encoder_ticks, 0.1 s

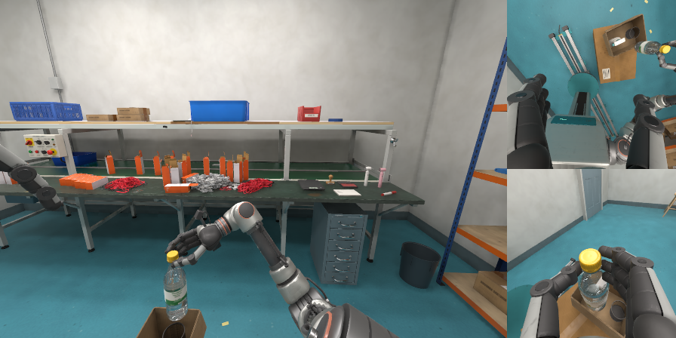R joints 16 41 22 112 103 -89 53, 553 -383 888, 42 84 -34, 89 -45 -1, 21, tips 0 -20 144, 23 19 146, 0 19 146, -23 23 146. L joints 144 -7 -124 51 -26 102 -43, 479 -76 1180, 0 0 -100, 0 -100 0, 126, tips 0 76 145, 23 -74 147, 0 -74 147, -23 -74 147. Torso joints 513. Base. Camera 99 -80 1293, 50 -83 -25, -85 -52 0
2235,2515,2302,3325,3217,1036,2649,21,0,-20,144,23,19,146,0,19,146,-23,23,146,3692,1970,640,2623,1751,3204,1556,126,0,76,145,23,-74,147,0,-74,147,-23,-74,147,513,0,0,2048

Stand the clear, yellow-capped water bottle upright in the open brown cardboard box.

2236,2487,2251,3268,3191,1042,2568,7,0,-6,139,23,11,144,0,11,144,-23,17,145,3693,1972,641,2626,1752,3203,1557,126,0,76,145,23,-74,147,0,-74,147,-23,-74,147,513,0,0,2048
